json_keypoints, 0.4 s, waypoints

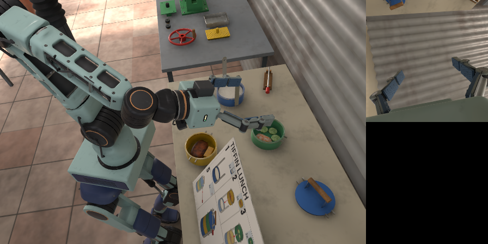R 458 37 464, 80 50 -33, -55 84 -6, 138. Base. Camera 448 -426 945, -23 60 -77, 97 22 -12
{"arm": {"points": [362.3, -23.4, 504.3, 501.4, -29.4, 468.7, 415.1, 102.7, 459.9]}, "base": [0.0, 0.0, 0.000]}

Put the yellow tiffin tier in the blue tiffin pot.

{"arm": {"points": [360.8, -22.5, 504.7, 499.9, -28.7, 469.4, 413.8, 103.4, 460.3]}, "base": [-40.7, 16.4, 0.170]}
